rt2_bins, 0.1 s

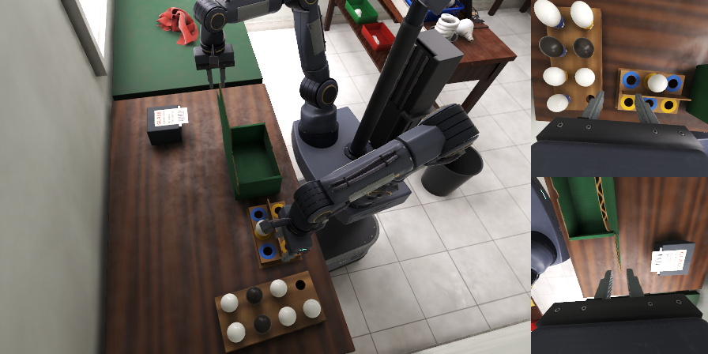R 434 -225 240, -1 0 -100, 99 -17 -1, 25. L 431 306 129, 20 -3 -98, -16 -99 0, 56. Camera 636 579 944, -25 -50 -83, -92 38 5

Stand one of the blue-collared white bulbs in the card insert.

0 128 128 128 128 128 128 197 125 150 128 128 128 128 123
